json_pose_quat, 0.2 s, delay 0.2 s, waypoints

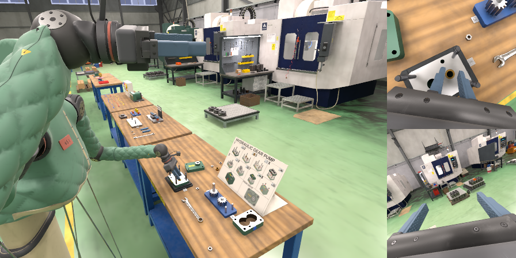R 600 -458 873, 100 3 -7, 2 -99 -11, 110. L 590 323 63, 47 -18 -86, -36 -93 0, 29. Base. Camera 539 -869 881, 12 91 -38, 99 -16 -5
{"right": {"position": [0.600, -0.458, 0.873], "rotation": [0.047, -0.732, 0.029, -0.680], "gripper": 0.110}, "left": {"position": [0.590, 0.323, 0.063], "rotation": [0.049, 0.950, -0.174, 0.255], "gripper": 0.029}, "base": [0.000, 0.000, 0.000]}

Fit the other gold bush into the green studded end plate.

{"right": {"position": [0.599, -0.459, 0.873], "rotation": [0.047, -0.731, 0.029, -0.680]}, "left": {"position": [0.600, 0.321, 0.123], "rotation": [0.046, 0.950, -0.175, 0.255]}}
